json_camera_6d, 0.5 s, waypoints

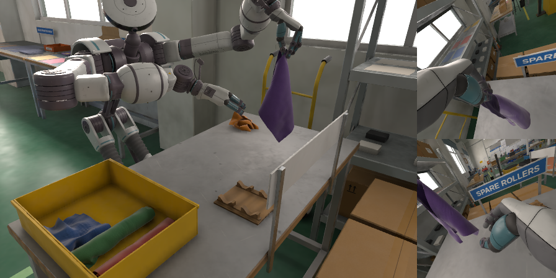R 116 -134 1225, 69 35 63, 52 36 -77, 30, tips 21 33 153, 30 83 155, 6 84 155. L 311 -341 1195, -1 91 42, -98 -8 16, 0, tips 20 -50 154, 32 -63 155, 5 -63 154. Base. Camera 1465, 1 -91 -42
{"right": {"position": [0.116, -0.134, 1.225], "rotation": [0.501, -0.863, -0.068, 0.523, 0.364, -0.770], "gripper": 0.030, "thumb": [0.021, 0.033, 0.153], "index": [0.030, 0.083, 0.155], "middle": [0.006, 0.084, 0.155]}, "left": {"position": [0.311, -0.341, 1.195], "rotation": [-0.179, 0.414, -0.892, -0.984, -0.082, 0.160], "gripper": 0.000, "thumb": [0.020, -0.050, 0.154], "index": [0.032, -0.063, 0.155], "middle": [0.005, -0.063, 0.154]}, "base": [0.000, 0.000, 0.000]}

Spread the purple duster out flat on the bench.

{"right": {"position": [0.116, -0.134, 1.225], "rotation": [0.500, -0.863, -0.068, 0.523, 0.364, -0.771], "gripper": 0.030, "thumb": [0.021, 0.033, 0.153], "index": [0.030, 0.083, 0.155], "middle": [0.006, 0.084, 0.155]}, "left": {"position": [0.315, -0.342, 1.199], "rotation": [0.095, 0.424, -0.901, -0.995, 0.031, -0.090], "gripper": 0.000, "thumb": [0.025, -0.082, 0.140], "index": [0.028, -0.041, 0.145], "middle": [0.006, -0.054, 0.149]}, "base": [0.000, 0.000, 0.000]}
